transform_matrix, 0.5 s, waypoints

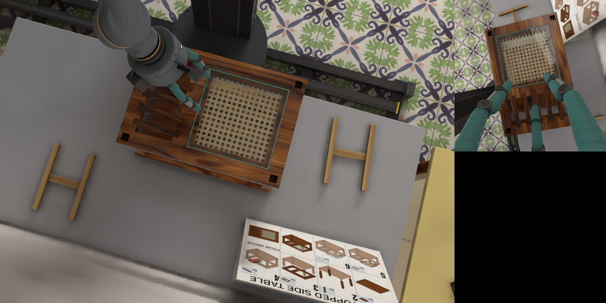R 481 96 410, 0 32 -95, 86 48 16, 76. Base. Camera 734 255 1350, -15 -4 -99, -28 96 0
matrix: -0.507 0.862 -0.001 0.481 0.816 0.480 0.321 0.096 0.277 0.162 -0.947 0.410; gripper: 0.076
base: 0.000 0.000 0.000

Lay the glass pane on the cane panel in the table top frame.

done
